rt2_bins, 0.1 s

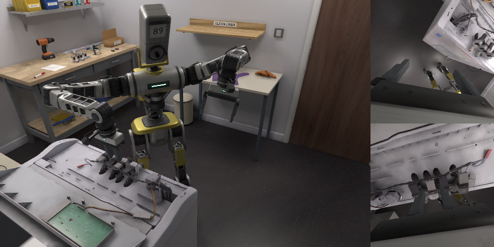R 438 -286 105, -5 5 -100, -79 -62 1, 36. L 503 127 238, 7 -28 -96, -53 -82 20, 110. Base. Camera 1273 -297 726, -80 30 -52, 36 93 -2

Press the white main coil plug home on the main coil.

0 124 126 136 126 126 128 172 128 128 128 128 128 128 0 128 128 128
